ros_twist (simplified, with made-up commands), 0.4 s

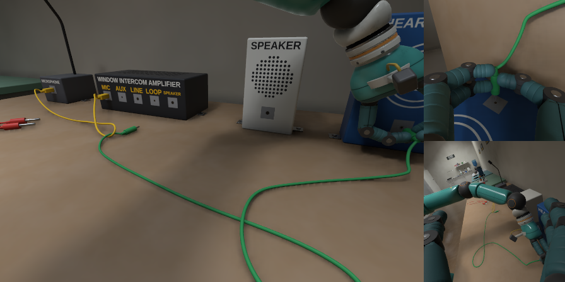R 482 -215 343, 19 98 -7, 94 -20 -29, 126, tips 0 -75 146, 12 74 147, -12 74 147. L 584 -142 41, 3 -58 -82, 4 82 -58, 2, tips 0 12 130, 12 -7 131, -12 -9 132. Base. Head 23 24. Camera 187 36 170, 84 35 -41, 39 -92 0

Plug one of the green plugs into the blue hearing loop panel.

right_twist: {linear: {x: 0.000, y: 0.000, z: 0.000}, angular: {x: 0.00, y: 0.00, z: 0.00}}
right_gripper: {position: 0.126}
right_thumb: {thumb_x: 0.000, thumb_y: 0.000, thumb_z: 0.000}
right_index: {index_x: 0.000, index_y: 0.000, index_z: 0.000}
right_middle: {middle_x: 0.000, middle_y: 0.000, middle_z: 0.000}
left_twist: {linear: {x: 0.008, y: 0.001, z: 0.000}, angular: {x: 0.00, y: 0.00, z: 0.00}}
left_gripper: {position: 0.000}
left_thumb: {thumb_x: 0.000, thumb_y: 0.007, thumb_z: 0.010}
left_index: {index_x: 0.000, index_y: -0.008, index_z: 0.007}
left_middle: {middle_x: 0.000, middle_y: -0.008, middle_z: 0.007}
cmd_vel: {linear: {x: 0.000, y: 0.000}, angular: {z: 0.000}}
head: {pan: 0.00, tilt: 0.00}
